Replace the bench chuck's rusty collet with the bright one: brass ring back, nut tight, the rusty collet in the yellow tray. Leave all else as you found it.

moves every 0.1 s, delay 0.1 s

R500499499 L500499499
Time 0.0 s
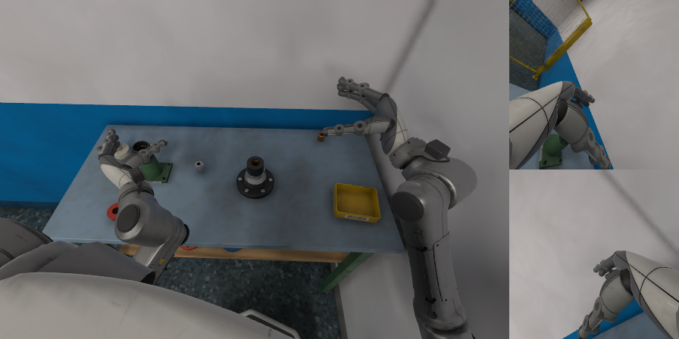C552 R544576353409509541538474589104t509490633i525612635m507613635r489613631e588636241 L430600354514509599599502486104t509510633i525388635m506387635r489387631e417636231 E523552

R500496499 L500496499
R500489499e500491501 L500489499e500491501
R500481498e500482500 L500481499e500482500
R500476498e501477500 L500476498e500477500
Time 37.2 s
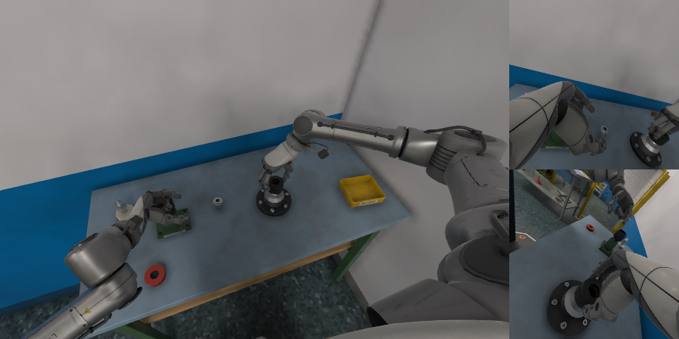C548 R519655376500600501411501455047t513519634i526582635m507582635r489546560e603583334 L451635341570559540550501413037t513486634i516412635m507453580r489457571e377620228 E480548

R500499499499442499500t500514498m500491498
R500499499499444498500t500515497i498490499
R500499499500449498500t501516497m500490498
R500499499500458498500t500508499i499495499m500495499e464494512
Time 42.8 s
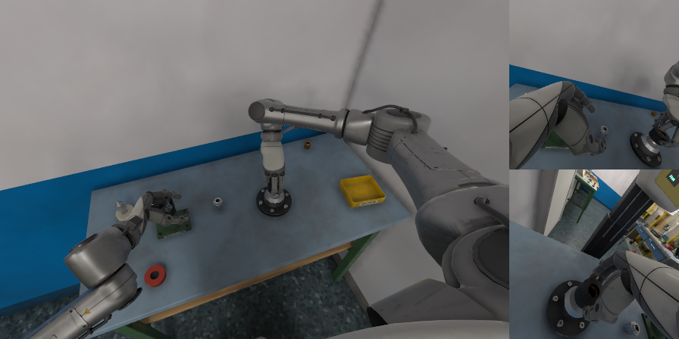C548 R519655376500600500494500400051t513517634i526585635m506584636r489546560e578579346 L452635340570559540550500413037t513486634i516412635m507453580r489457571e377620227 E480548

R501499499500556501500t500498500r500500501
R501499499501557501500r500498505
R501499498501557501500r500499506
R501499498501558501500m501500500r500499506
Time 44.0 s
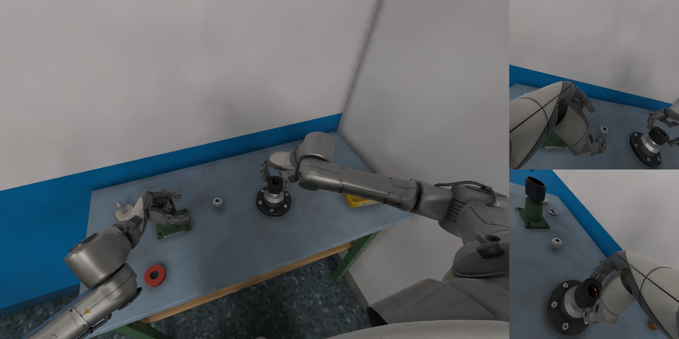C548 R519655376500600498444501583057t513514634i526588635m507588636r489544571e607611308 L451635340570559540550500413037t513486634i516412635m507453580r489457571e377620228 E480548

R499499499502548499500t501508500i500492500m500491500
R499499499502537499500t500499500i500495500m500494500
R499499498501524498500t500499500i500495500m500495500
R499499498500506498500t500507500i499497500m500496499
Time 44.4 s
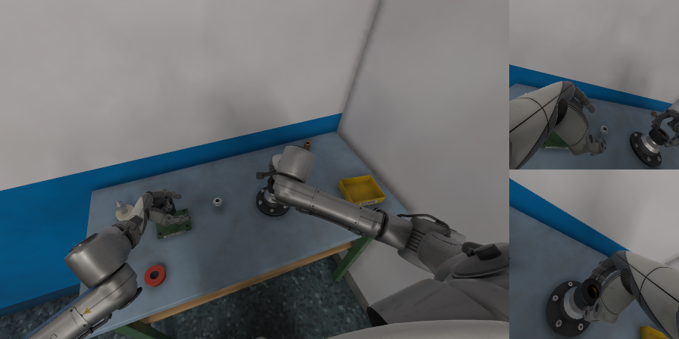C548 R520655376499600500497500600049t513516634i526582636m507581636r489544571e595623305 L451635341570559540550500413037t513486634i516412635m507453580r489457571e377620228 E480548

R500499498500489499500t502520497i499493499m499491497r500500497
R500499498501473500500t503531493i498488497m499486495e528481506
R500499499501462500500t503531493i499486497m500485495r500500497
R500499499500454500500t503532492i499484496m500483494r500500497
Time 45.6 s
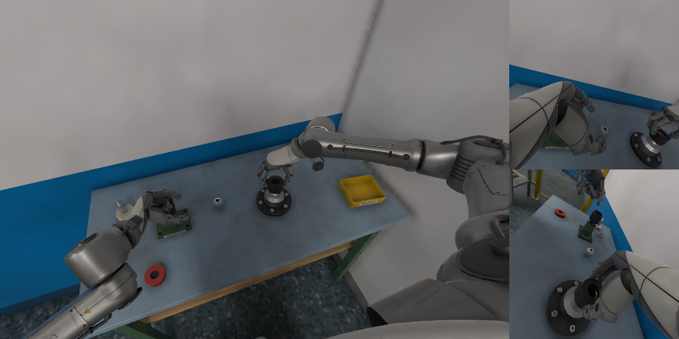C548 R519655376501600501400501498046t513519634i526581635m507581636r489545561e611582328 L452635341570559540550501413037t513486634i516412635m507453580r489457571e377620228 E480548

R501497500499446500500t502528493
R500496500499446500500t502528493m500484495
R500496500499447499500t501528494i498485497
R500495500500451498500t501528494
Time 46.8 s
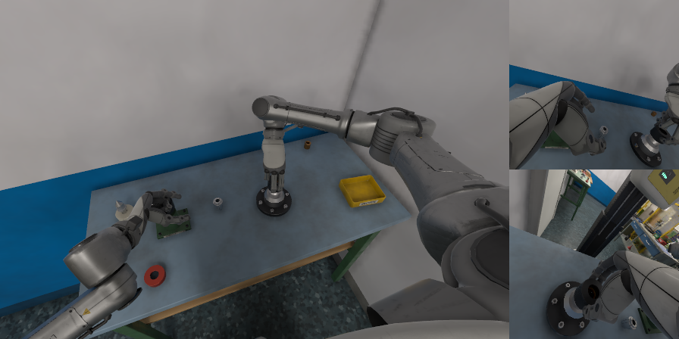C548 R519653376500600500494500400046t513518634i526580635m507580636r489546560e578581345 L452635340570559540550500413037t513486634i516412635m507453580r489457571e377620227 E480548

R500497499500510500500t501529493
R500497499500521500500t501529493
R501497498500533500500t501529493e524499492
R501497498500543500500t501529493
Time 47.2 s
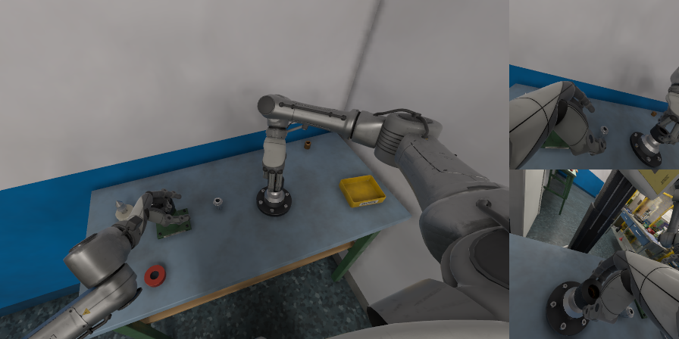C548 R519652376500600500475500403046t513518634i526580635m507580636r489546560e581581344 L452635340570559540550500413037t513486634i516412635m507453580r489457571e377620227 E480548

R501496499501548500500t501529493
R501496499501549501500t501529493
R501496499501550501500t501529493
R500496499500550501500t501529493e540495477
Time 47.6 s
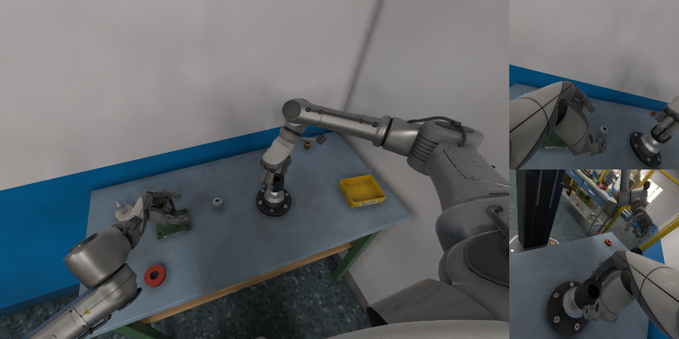C548 R519652376502600500419501441046t513518634i526580635m507580636r489546560e597581337 L452635340570559540550500413037t513486634i516412635m507453580r489457571e377620227 E480548

R500496498501549501500t501529493
R500496498501548501500t501529493
R500495497501539502500t501529493
R499493498501529502500t501529493
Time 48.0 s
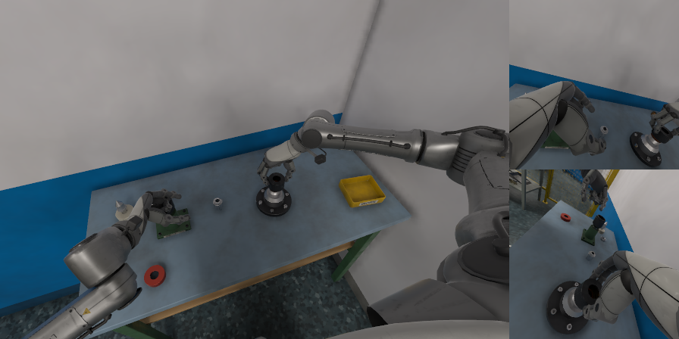C548 R520651376502600499400502507046t513518634i526580635m507580636r489546560e611579328 L451635340570559540550500413037t513486634i516412635m507453580r489457571e377620227 E480548

R499486499501516502500t500529493
R502480500501507501500t500529493
R514481504501509500500t500529493
R527488508501515500500t500529493
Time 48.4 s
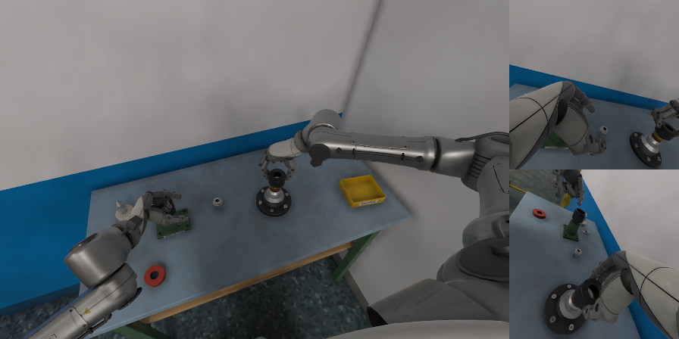C548 R522645377501600500405501531046t513518634i526580635m507580636r489546560e618578323 L452635340570559540550500413037t513486634i516412635m507453580r489457571e377620227 E480548

R535494511500518500500t500529493
R536497512500518500500t500529493
R533500511500519500500t500529493
R530504510501519500500t500529493 L501500500
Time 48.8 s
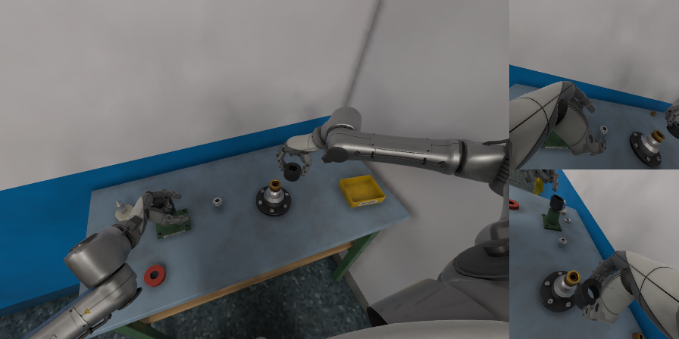C548 R534643382500600500415500552046t513518634i526580635m507580636r489546560e624576318 L451635340570559540550500413037t513486634i516412635m507453580r489457571e377620227 E480548

R526510509501519500500t500529493 L507502504500501500500
R523514508500519500500t500529493 L516504509500503500500
R519520506500519500500t500529493 L528507516500504500500
R514526504501519499500t500529493 L536509522500505500500e521509534
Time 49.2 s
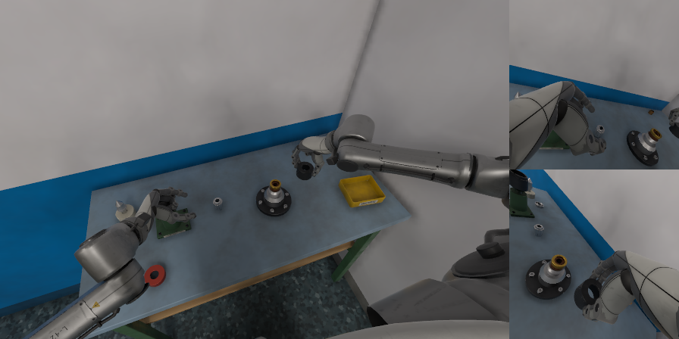C548 R546650386499600499435500576046t513518634i526580635m507580636r489546560e628582309 L458637344571559538547500412037t513486634i516412635m507453580r489457571e381623234 E480548

R510532502501519499500t500529493 L542511526500506500500e524508539
R507535501500519499500t500529493 L543511527500506500500e527507540
R505534500500517499500t500529493 L544511526500506500500e529506539
R503530499501514500500t500529493 L544511526500506500500e531503538
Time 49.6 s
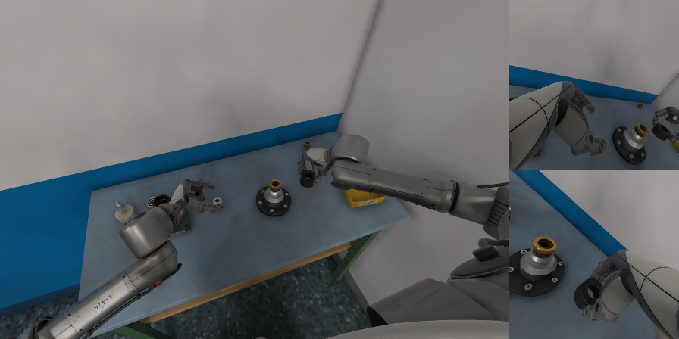C548 R550664387500600499457501590046t513518634i526580635m507580636r489546560e623597303 L477642355574559531539500408037t513486634i516412635m507453580r489457571e392626249 E480548

R502523499501510500500t500529493 L545511526500506500500e532501537
R500519499501505499500t499522496i499489498m500488497 L544511526500506500500
R499516499t500508499i500496499m500496499 L541510525500506500500
R499513498t500499500i500501500m500501500 L538510523500505500500
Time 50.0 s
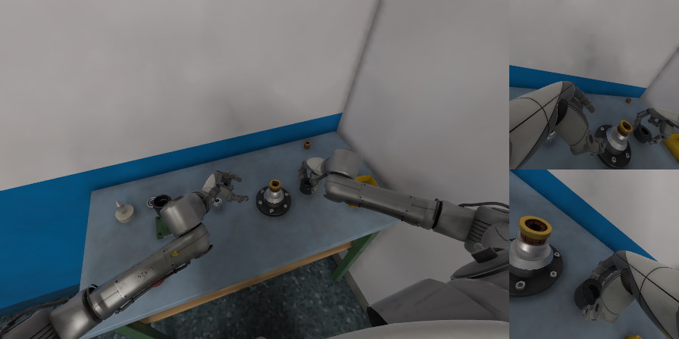C548 R551673387500600500466500594046t513518634i526580635m507580636r489546560e620604300 L493647365577559525531500405037t513486634i516412635m507453580r489457571e402626260 E480548

R499506498500500500500 L529507517501504500500
Ri500501500m500501500 L519504511
Rt500500499i500501500m500501500 L508501504500501500500e507496510
R499498498t500498500i500503500m500503500
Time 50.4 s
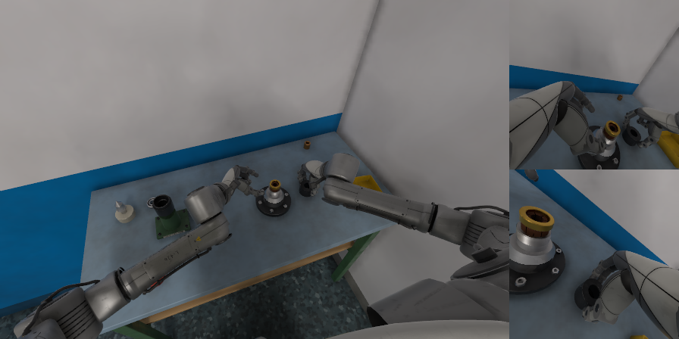C548 R551675387500600500466500594050t513516634i526582635m507582636r489546560e618606300 L505650372578559521526500403037t513486634i516412635m507453580r489457571e413626269 E480548

R499489499t499495500i499507500m500507500r500499503
R499478499t499493500i499509500m500510499r500499506
R500466499t499494500i500508500m500508499r500499506
R500460499m500504500r500499506 L500499499
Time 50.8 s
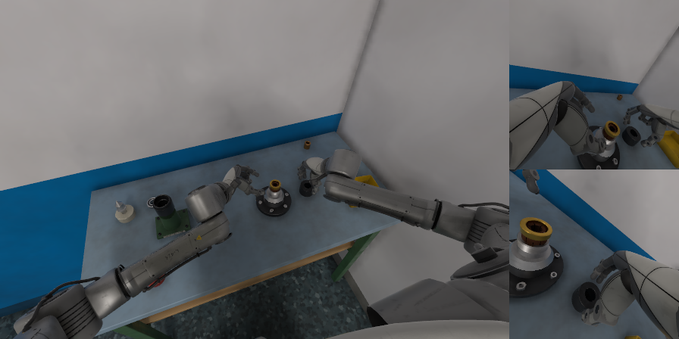C548 R551669387500600500466500594065t512510634i525591635m507591635r489545565e620604300 L505650372578559520525500403037t513486634i516412635m507453580r489457571e413625270 E480548

R499464499t500499500r500499505
R499474499
R499486499
hold
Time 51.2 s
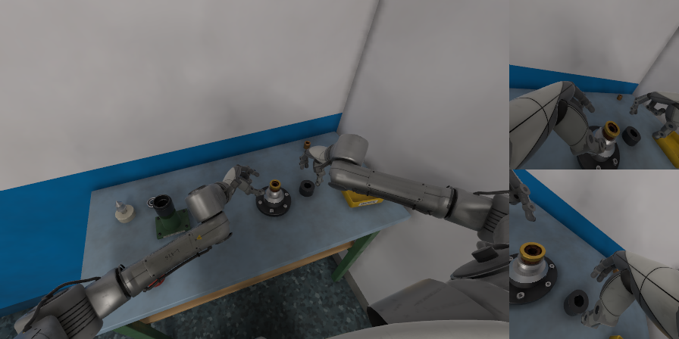C548 R551657387500600500466500594069t512508634i526593635m507594636r489544571e624597303 L505650372578559520526500403037t513486634i516412635m507453580r489457571e413625271 E480548

hold
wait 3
R499499498 L498499498
hold
hold
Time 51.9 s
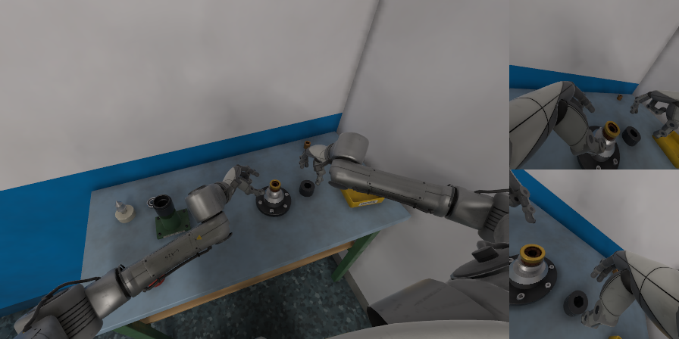C548 R551657387500600500466500594069t512508634i526593635m507594636r489544571e624597303 L505650372578559520526500403037t513486634i516412635m507453580r489457571e413625270 E480548

hold
Rt500499500i500501500m500499500
Rt499496501i497506501m499487496
Rt498489501i494512501m498464478
Rt498486500i494512500m499459458
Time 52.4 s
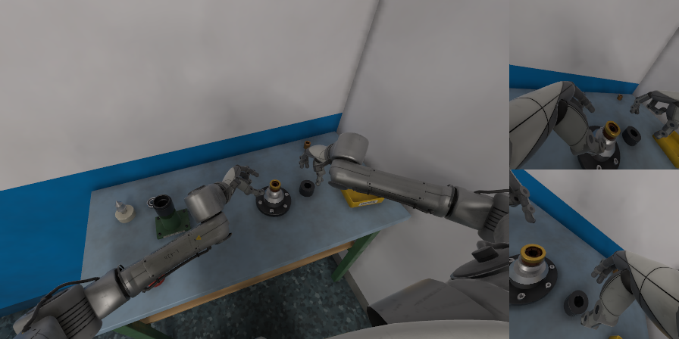C548 R551657387500600500466500594070t511505634i524598636m506584632r489544571e624597303 L505650372578559520526500403037t513486634i516412635m507453580r489457571e413625270 E480548

Rt498487499i494511498m501472457
hold
Rm501497490
Rm501500494
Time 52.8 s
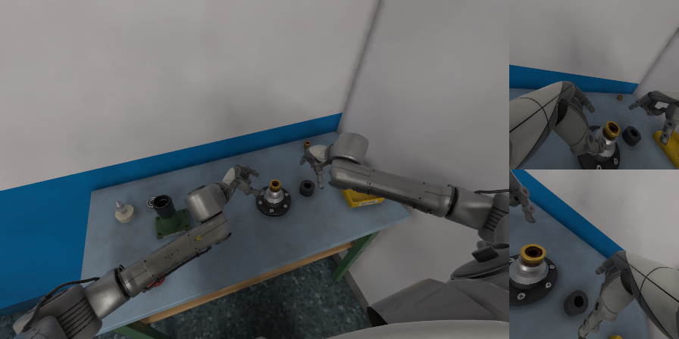C548 R551657387500600500466500594073t509490633i517612635m506547586r489544571e624597303 L505650372578559520526500403037t513486634i516412635m507453580r489457571e413625270 E480548

hold
Rt501504501i500497501 L503500500
Rt501508501i499494501m500500499 L510503502
Rt502510501i500491501 L517506504
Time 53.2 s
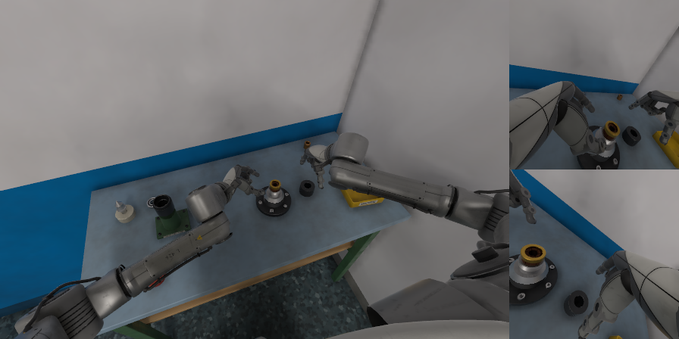C548 R551657387500600500466500594070t509493634i517610635m507547581r489544571e624597303 L506650372578559520526500403037t513486634i516412635m507453580r489457571e414625271 E480548

Rt502510500i500490500 L522508506
Rt502509500i500490500 L521508506t500497500i500504500
Rt502509500i500490500 L516506504t501494500i500507500
Rt502509500i500490500 L512505502t501491500i500510500
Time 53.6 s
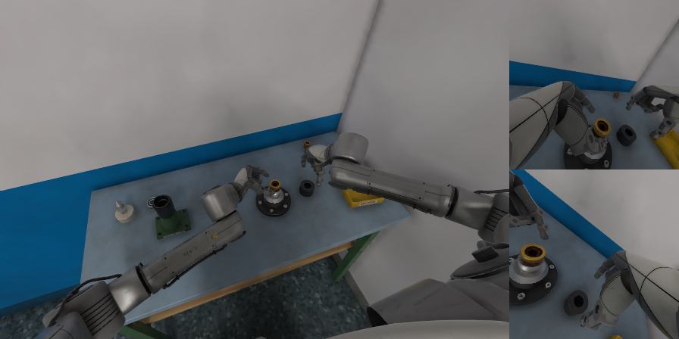C548 R551657387500600500466500594050t511506634i516596636m507547580r489544571e624597303 L514654375578559520525500403034t513484634i516415635m507453580r489457571e423626272 E480548

Rt500501500i500499500 L510504501t501491500i500510500
Rt500509500i500492500m500500498r500500499 L507502501t501492500i500505500e509500503
Rt500500499i500498500m499500500r500500501 L503500500t500498500i500505500e504499503
Rt500502500i500497500 L500499499501500500500i501504499e502499502
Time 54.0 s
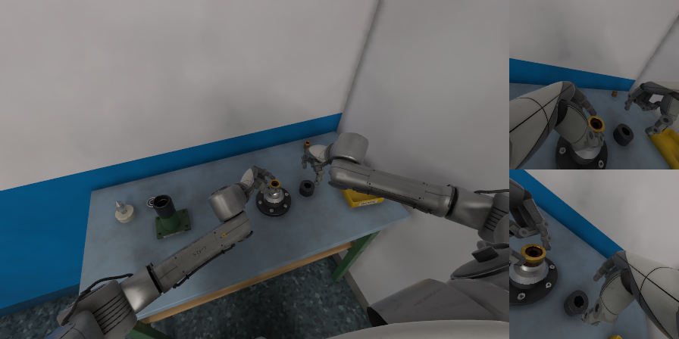C548 R550656387500600500466500594036t513514634i516587636m507547579r489544571e624597303 L518655376578559520525500403021t514476634i516425635m507453580r489457571e428627273 E480548

Ri500498500m500500501 Lt500490498i501512497m500500497r500499497e501499501
Rt500509500i500489499m501500498r500500498 Lt501481495i502519494r500500497
Rt500499500i500500499m501500500r500499500 Lt502479494i503519494m500500496r500500497
Rt500499500i500504500 Lt502478494i503521494m500500497r500500497
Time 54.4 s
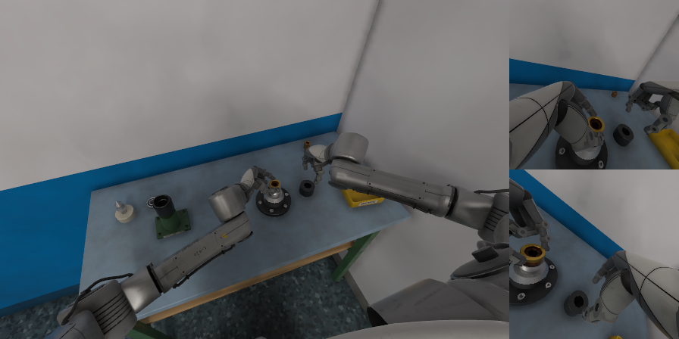C548 R550656387500600500466500594030t513517634i516580635m507547579r489544571e624597303 L518656376578559521525500403019t514475634i516428634m507453577r489456569e428627273 E480548

R498498497500502501500t500498500m500500501r500500501 L500496499t502478494m500500497r500500497
R496497494500505507500 L499488499t502479495m500500497r500500497
R493496491500509512500 L495480497500499500500t501479495m500500497r500499497
R492496489500511515500 L485477490500498500500t502478494m500500497r500499497
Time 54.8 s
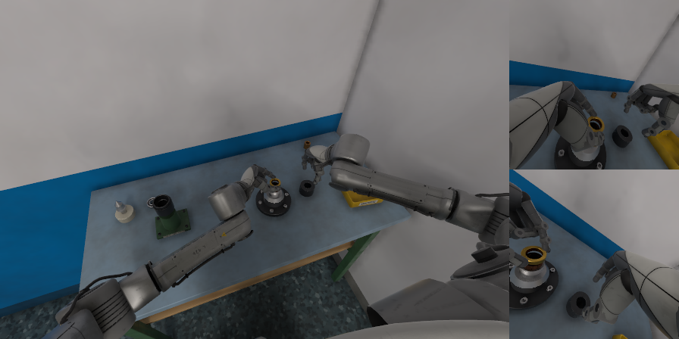C548 R549656386494600500470498596035t513515634i516587636m507547580r489543571e624598301 L518653376578559521526500403018t514475634i516428635m507453573r489456565e427626273 E480548

R491496488501511515500 L473479483500497500500t502478494m500500497r500499497e471500491
R490497488501512515500 L461483477500496500500t502478494m500500497e464502482
R490497488500512515500 L455486474500495500500t502478494m500499498r500499498e462503476
R490497488500512516500 L453488473500495499500t502478494m500499498e463502472
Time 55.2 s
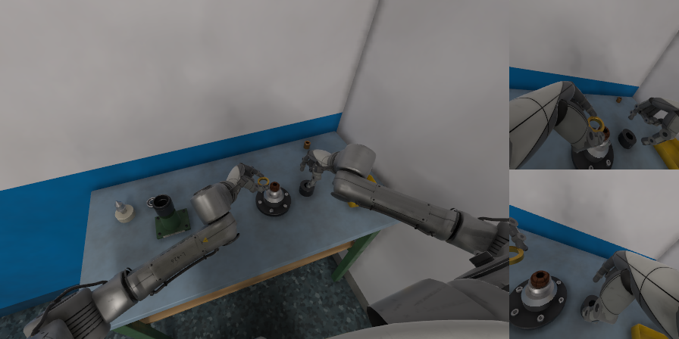C548 R545655382472596503488493599035t513515634i516587636m507547580r489543571e624606292 L505645369577559525531500405018t514475634i516428635m507453569r489455561e416627269 E480548

R491497488500511516500 L454489473500496499500t502478494m500499499r500499499e464501471
R491497488501511516500 L454489473500496500500t501478494e465499471
R491497488501512515500 L454488473500495500500t501478494e466497470
R490498488500512515500 L454488473500495500500t501478494e467495469
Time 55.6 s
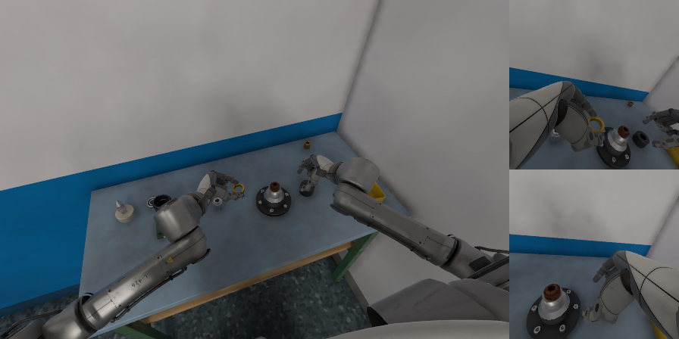C548 R540653378452587510506492600035t513515634i516587636m507547580r489543572e620616280 L486640359575559531538500407019t514475634i516428635m507452568r489454560e401628257 E480548

R490498488500512516500 L453488473500495500500t501478494e467493467
R490498487500512516500 L454489473500495500500t501478494e468491466
R490498488500512515500 L454489474500495500500t501478494e469489466
R491498489500510514500 L457490475500496500500t501478494e472487467
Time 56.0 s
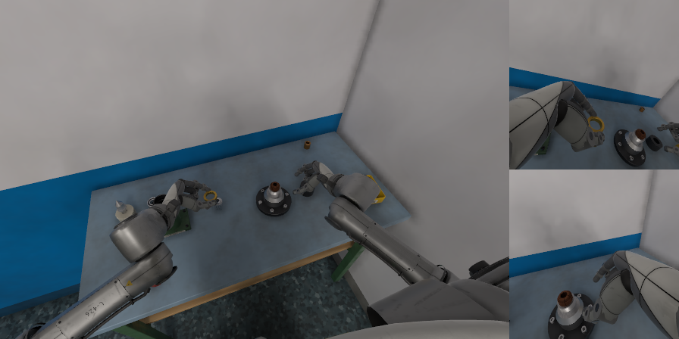C548 R536652374436574519525496597035t513515634i516587636m507547580r489543571e612627267 L467635349572559536545500411019t514475634i516428635m507452568r489454560e388625243 E480548

R492498491501509511500 L462491478500496500500t501478494e476487470
R496499494501505506500 L472493484500497499500t501478494e483489477
L482495489500498500500t501478494e489493485
L492497495500499500500t501478494e494496494
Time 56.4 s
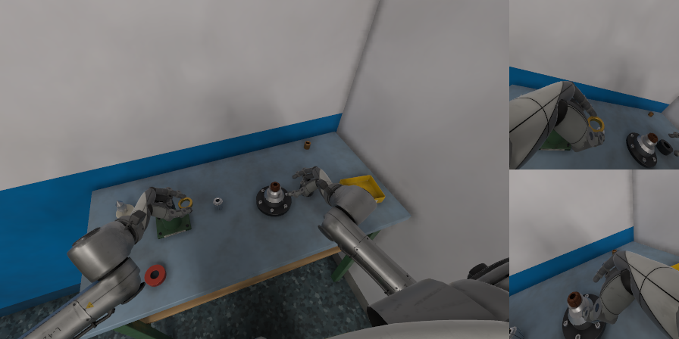C548 R534651372429565527535499594035t513515634i516587636m507547580r489543572e602634258 L453632342571559540549500413019t514475634i516428635m507452568r489454560e378621231 E480548

Lt501478494
Lt501478494
Lt501478494
R498500499 Lt501478494
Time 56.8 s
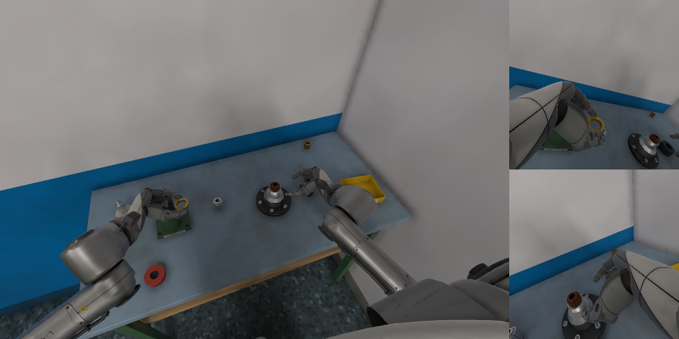C548 R533651371429565526534500594035t513515634i516587636m507547580r489543572e602634257 L452632341570559540550500413019t514475634i516428635m507452568r489454560e377620229 E480548

R491503501 Lt501478494
R485506504500500501500 Lt501478494
R480509507 Lt501478494
R479509507t501503500i500498500 Lt501478494
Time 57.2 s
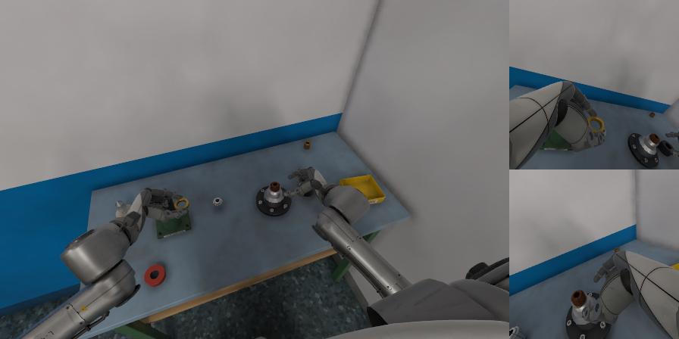C548 R529653373429565526534500594035t513515634i516587636m507547580r489543572e599636259 L452632341570559540550500413019t514475634i516428635m507452568r489454560e377620229 E480548

R482508505t501507500i500494500 Lt501478494
R486506503t502509500i500491500 Lt501478494
R490504503t502510500i500490500 Lt501478494
R492502502t502509500i500489500e493502506 Lt501478494
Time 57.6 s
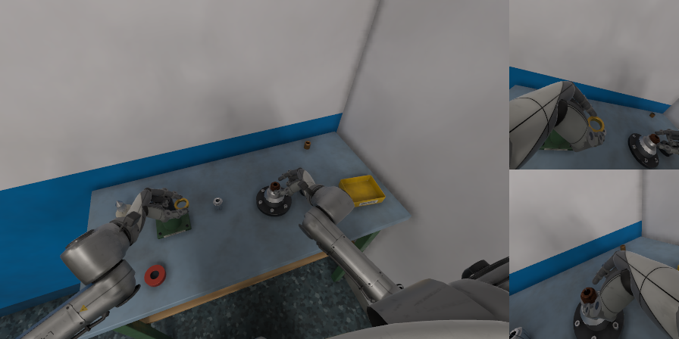C548 R521657376429565526534500594022t514525634i516578636m507547580r489543572e590639262 L452632341570559540550500413019t514475634i516428635m507452568r489454560e377620229 E480548

R496502501t501508500i500494500e497501505 Lt501478494
Rt500497500i500494500e499500503 Lt501478494
Rt501506498i501493498m500500499r500500499 Lt500478494
Rt501517495i502484495m500500497r500500497 Lt500478494
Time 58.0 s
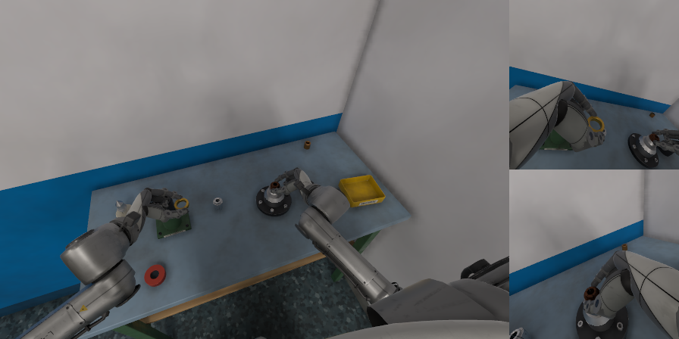C548 R520658376429565526534500594018t514526635i516572636m507547580r489544571e590640262 L452632341570559540550500413019t514475634i516428635m507452568r489454560e377620229 E480548

R500499499t503527492i504477492m500500496r500500497 Lt500478494
Rt502526492i503477492r500500497 Lt500478494
Rt502526492m500500497r500500497 Lt500478494
Rt502526492i503476491m500500497r500500497 Lt500478494
